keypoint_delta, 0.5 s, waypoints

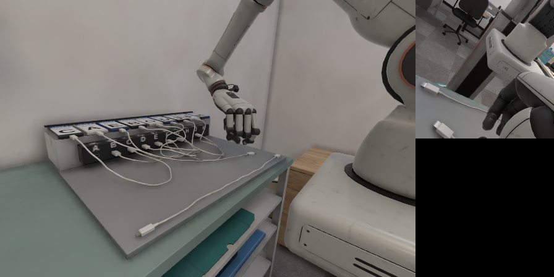R 120 197 644, 8 99 -14, 56 -16 -81, 3, tips 25 49 154, 25 85 157, 9 61 105, -14 57 93, -30 55 84. Base. Camera 254, 1 27 96, 100 -5 0

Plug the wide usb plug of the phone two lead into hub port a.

R518550519505499497497501503t500500500i499499500m500500500r500500500l500500500 B500500500
